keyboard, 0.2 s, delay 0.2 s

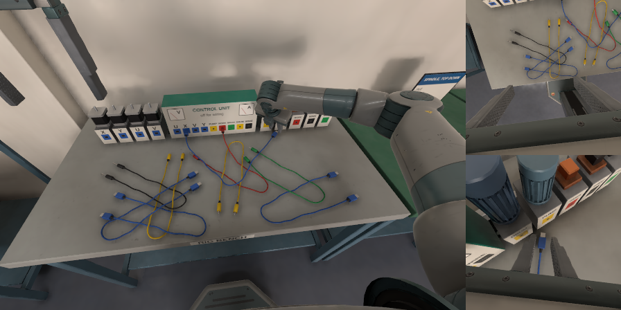R 190 542 631, 29 87 41, 82 0 -57, 32. L -301 172 289, 0 100 0, 99 0 12, 128. Base. Camera 594, 0 75 66, 100 0 0

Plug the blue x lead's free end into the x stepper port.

R> f7
